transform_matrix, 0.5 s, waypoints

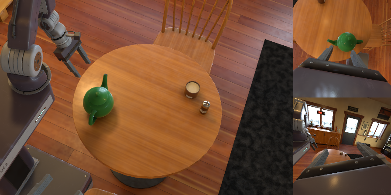R 389 -116 549, 14 99 -7, 91 -10 40, 110. L 117 412 237, 46 -2 -89, -5 -100 0, 69. Camera 646 -274 1508, -15 46 -87, 91 41 6
right matrix: -0.391 0.910 0.140 0.389 0.120 -0.100 0.988 -0.116 0.913 0.403 -0.070 0.549; gripper: 0.110
left matrix: 0.885 -0.050 0.462 0.117 -0.046 -0.999 -0.020 0.412 0.463 -0.003 -0.886 0.237; gripper: 0.069

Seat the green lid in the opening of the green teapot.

right matrix: -0.390 0.910 0.140 0.389 0.121 -0.100 0.988 -0.116 0.913 0.403 -0.070 0.549
left matrix: 0.889 -0.050 0.456 0.108 -0.043 -0.999 -0.027 0.417 0.457 0.004 -0.890 0.243
